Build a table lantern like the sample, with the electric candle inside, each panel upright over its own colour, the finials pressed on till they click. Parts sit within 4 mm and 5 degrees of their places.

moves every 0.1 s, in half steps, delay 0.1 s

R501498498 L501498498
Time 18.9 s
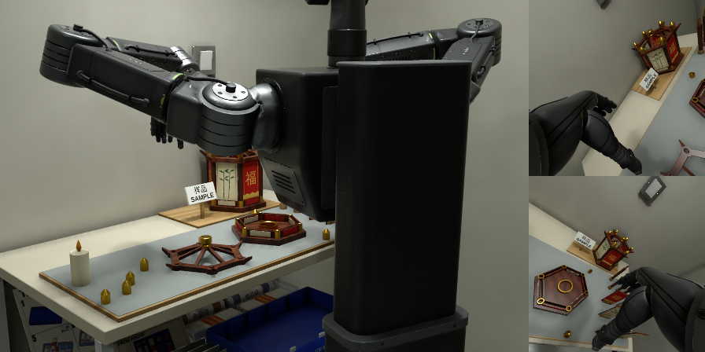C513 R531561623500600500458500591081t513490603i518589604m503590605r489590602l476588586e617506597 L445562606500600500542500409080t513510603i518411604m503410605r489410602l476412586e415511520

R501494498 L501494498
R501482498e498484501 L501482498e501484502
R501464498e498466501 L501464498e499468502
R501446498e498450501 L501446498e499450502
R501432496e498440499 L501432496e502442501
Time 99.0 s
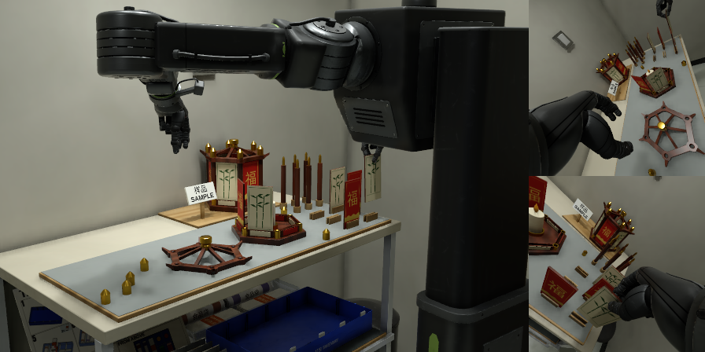C513 R572578661501600501429500571000t513536603i518549604m503548602r492534555l482533550e659519622 L453559573500600500491500400043t512489604i520433605m506433605r492466555l482467550e450506476

R495360497502500499500
R468380489e478486521
R434408484501500496500
R398444477501500496500
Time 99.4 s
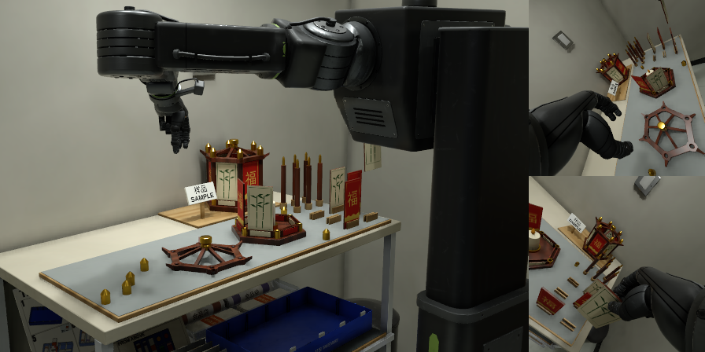C513 R568558660502600502430500571000t513536603i518549604m503548602r492534555l482533550e657516624 L453559573500600500491500400043t512489604i520433605m506433605r492466555l482467550e450506476

R377474473503500497500
R363490470e367530572 L501500498
R359496469502500499500e360506566
R359496469502500499500e360478558
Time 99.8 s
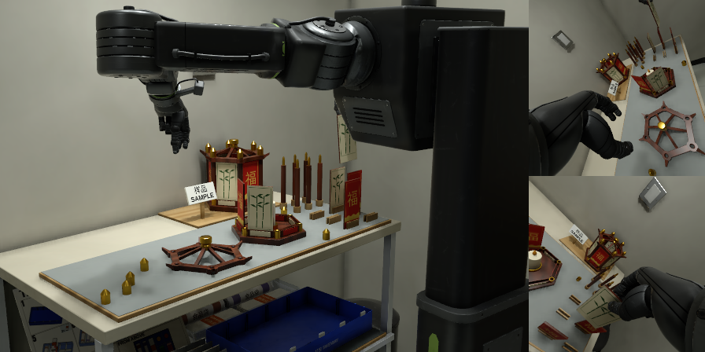C513 R544555656504600503430501571000t513536603i518549604m503548602r492534555l482533550e638521635 L453559573500600500491500400043t512489604i520433605m506433605r492466555l482467550e450506476

R359498469505500497500e355460548
R359498469e356448536
R359498469e349436524
R361498469502500499500e350428510 Le500500500
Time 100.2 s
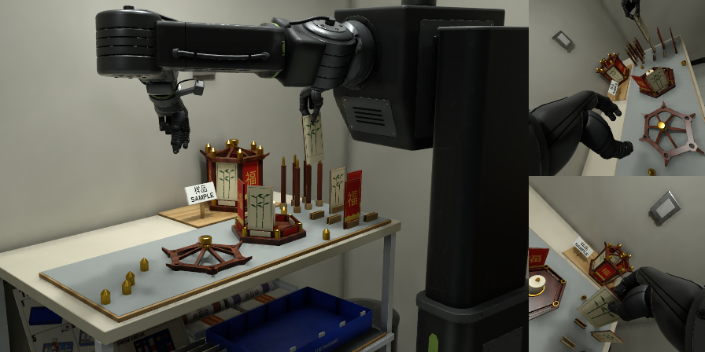C513 R524555651505600504430501571000t513537603i518549604m503548602r492534555l482533550e614513642 L453559573500600500491500400043t512489604i520433605m506433605r492466555l482467550e450505476

R361498469502500499500e346426494
R361498471504500499500e350426479
R361498471504500499500e352448467
R367510473e360480458
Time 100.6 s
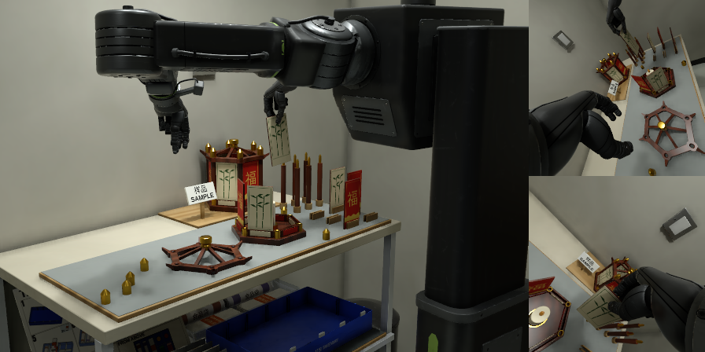C513 R501556647508600505430501571000t513537603i518549604m503548602r492534555l482533550e589502641 L452559573500600500491500400043t512489604i520433605m506433605r492466555l482467550e450506475

R379526474504500501500
R416566482504500501500
R455602490504500501500
R485624496502500501500
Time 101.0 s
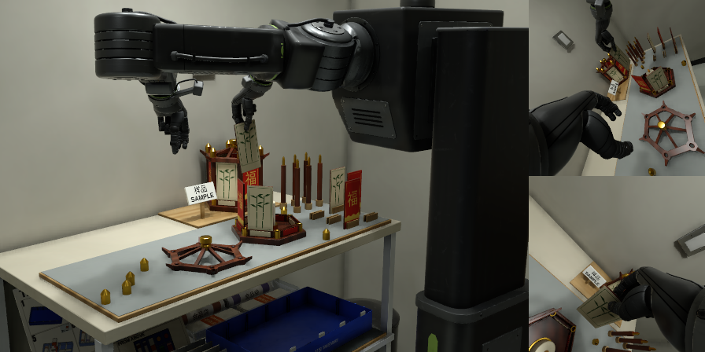C513 R484563644509599507430501571000t513537603i518549604m503548602r492534555l482533550e572506635 L452559572500600501491501400043t512489604i520433605m506433605r492466555l482467550e450506475

R501626498502500501500
R504608499
R504584499
R504550499500500500500
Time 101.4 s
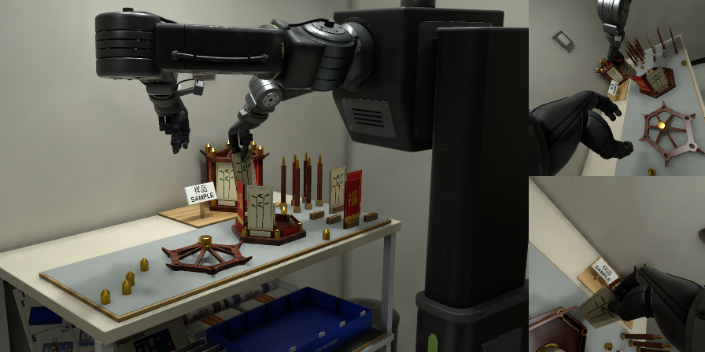C513 R484582644509599508430501571000t513537603i518549604m503548602r492534555l482533550e569516633 L452559573500600500491500400043t512489604i520433605m506433605r492466555l482467550e450506475

R504524499
R504508499500500500500
hold
hold
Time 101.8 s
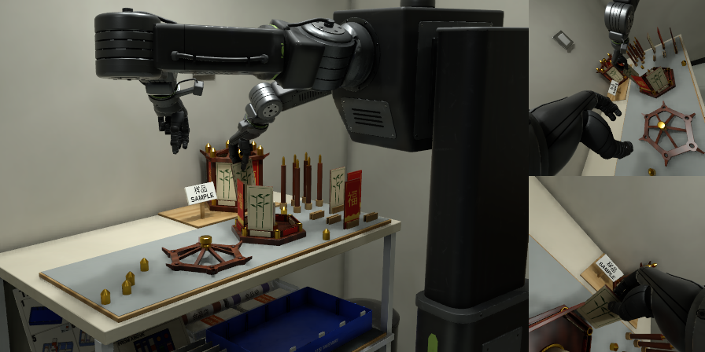C513 R484585643509599508430501571000t513537603i518549604m503548602r492534555l482533550e569518633 L452559573500600500491501400043t512489604i520433605m506433605r492466555l482467550e450506475

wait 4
R506498502
hold
hold
hold
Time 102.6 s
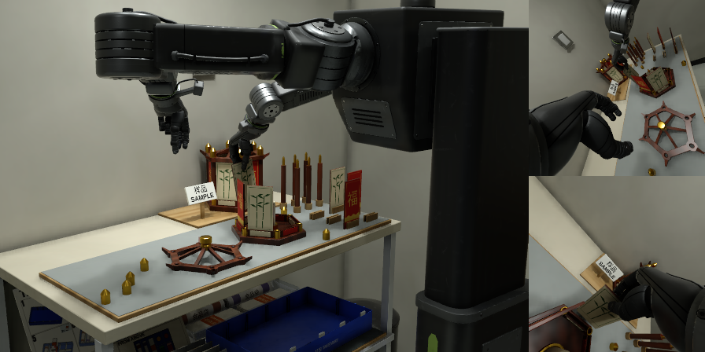C513 R484585644509599508430501571000t513537603i518549604m503548602r492534555l482533550e569518633 L452559573500600500491500400043t512489604i520433605m506433605r492466555l482467550e450506475

hold
R510506494499490502500
R516512488498482506500
R519514484498478506500
R518512486498480506500
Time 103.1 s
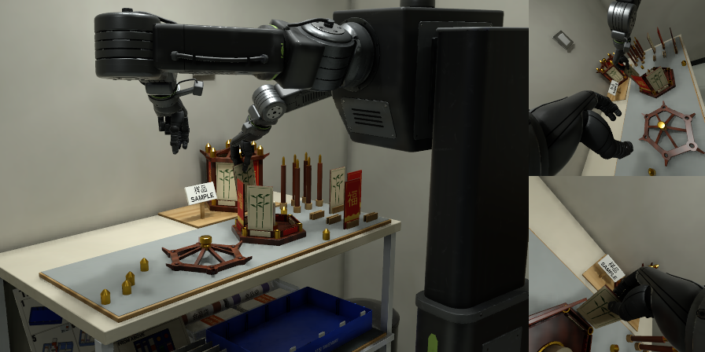C513 R485587642507599508425500566000t513537603i518549604m503548602r492534555l482533550e572519634 L452559573500600500491501400043t512489604i520433605m506433605r492466555l482467550e450506475

R513512491
R507512496
R503512497
R501510498
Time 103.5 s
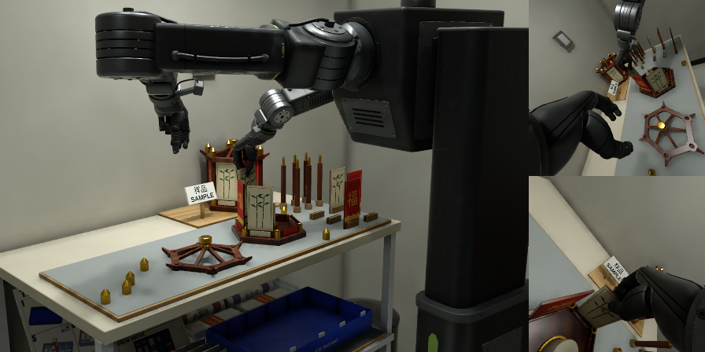C513 R486589641505600508421499562000t513537603i518549604m503548602r492534555l482533550e574520635 L452559573500600500491501400043t512489604i520433605m506433605r492466555l482467550e450506475

R499506496
R499502496499500502500
R501500496499500504500
R504500501497500505500
